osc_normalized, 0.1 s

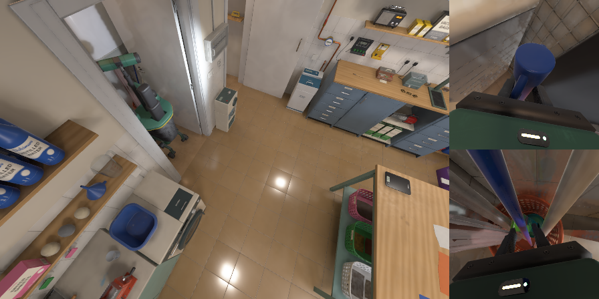R 653 -389 525, 23 -33 -91, -91 -40 -8, 40. L 611 252 838, 59 26 -76, 61 -76 22, 41. Base. Camera -1507 822 2335, 21 -43 -88, -89 -45 1

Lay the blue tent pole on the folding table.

[0.015, -0.031, -0.011, 0.000, 0.000, 0.000, 0.27, 0.000, 0.000, 0.000, 0.000, 0.000, 0.000, 0.43, 0.000, 0.000, 0.000]
